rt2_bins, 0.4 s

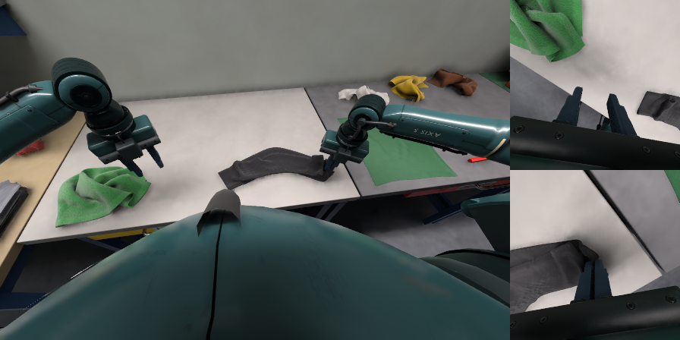R 403 -290 832, 3 4 -100, -48 -88 -5, 3. L 398 211 934, 0 0 -100, 41 -91 0, 40. Base. Head -8 55. Camera 101 -10 1296, 57 -8 -82, -14 -99 0

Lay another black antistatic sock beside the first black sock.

0 135 144 152 122 131 140 245 128 128 128 128 128 128 163 128 128 128 128 128
